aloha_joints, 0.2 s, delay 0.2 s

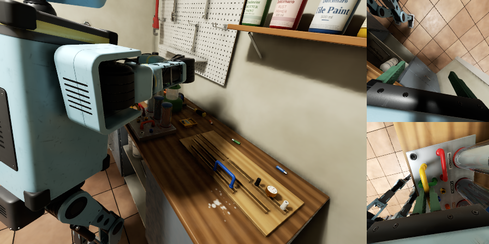R joints 101 11 -99 94 -91 81 26, 415 11 119, 0 0 -100, 85 -53 0, 10. L joints -13 69 41 134 86 -114 31, 253 448 197, 0 -1 -100, 0 100 -1, 110. Torso joints 502. Base. Camera -287 -562 538, 81 31 -50, 42 -90 12
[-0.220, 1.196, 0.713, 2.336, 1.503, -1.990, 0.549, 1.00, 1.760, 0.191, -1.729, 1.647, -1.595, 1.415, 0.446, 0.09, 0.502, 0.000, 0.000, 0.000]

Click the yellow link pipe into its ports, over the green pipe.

[-0.220, 1.196, 0.713, 2.336, 1.503, -1.989, 0.549, 1.00, 1.753, 0.192, -1.733, 1.646, -1.602, 1.409, 0.445, 0.00, 0.502, 0.000, 0.000, 0.000]
